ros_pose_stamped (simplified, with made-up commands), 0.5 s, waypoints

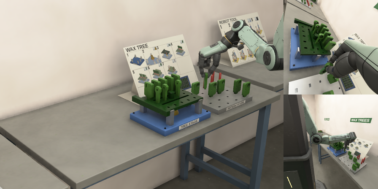R 212 -509 149, 12 -4 -99, 96 -25 12, 0, tips 19 46 148, 22 67 149, 8 54 76, -13 51 67. Base. Camera 1071 1332 863, -26 -89 -38, -96 28 2
pose: {position: {x: 0.2116, y: -0.5090, z: 0.1493}, orientation: {x: 0.790, y: 0.611, z: 0.036, w: 0.051}}
gripper: {position: 0.0000}
thumb: {thumb_x: 0.0193, thumb_y: 0.0462, thumb_z: 0.1476}
index: {index_x: 0.0219, index_y: 0.0668, index_z: 0.1494}
middle: {middle_x: 0.0082, middle_y: 0.0543, middle_z: 0.0758}
ring: {ring_x: -0.0134, ring_y: 0.0511, ring_z: 0.0674}
base: {forward: 0.0000, left: 0.0000, turn_left: 0.000}

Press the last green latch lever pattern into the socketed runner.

pose: {position: {x: 0.2867, y: -0.4850, z: 0.1705}, orientation: {x: 0.633, y: 0.772, z: 0.049, w: 0.042}}
thumb: {thumb_x: 0.0211, thumb_y: 0.0551, thumb_z: 0.1447}
index: {index_x: 0.0230, index_y: 0.0583, index_z: 0.1464}
middle: {middle_x: 0.0082, middle_y: 0.0539, middle_z: 0.0764}
ring: {ring_x: -0.0134, ring_y: 0.0512, ring_z: 0.0673}
base: {forward: -0.0002, left: 0.0000, turn_left: 0.000}
